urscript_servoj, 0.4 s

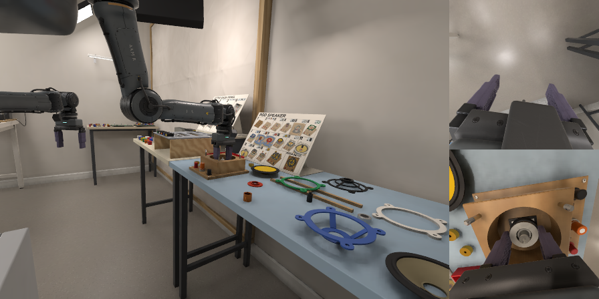R joints 6 5 44 86 -13 -93 -69, 367 -534 846, 0 0 -100, -61 79 0, 53. L joints 0 1 -11 99 4 -99 7, 428 180 874, 0 0 -100, 0 -100 0, 94. Torso joints 554. Camera -510 -545 1055, 98 0 -18, 1 -100 4
servoj([0.1033, 0.0801, 0.7702, 1.4988, -0.2198, -1.6312, -1.2069]) # right
rq_move(112) # right
servoj([0.0045, 0.0101, -0.1924, 1.7229, 0.0700, -1.7257, 0.1232]) # left
rq_move(0) # left
set_torso([0.554])

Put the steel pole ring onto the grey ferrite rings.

servoj([0.1030, 0.0807, 0.7693, 1.4962, -0.2196, -1.6285, -1.2062]) # right
rq_move(71) # right
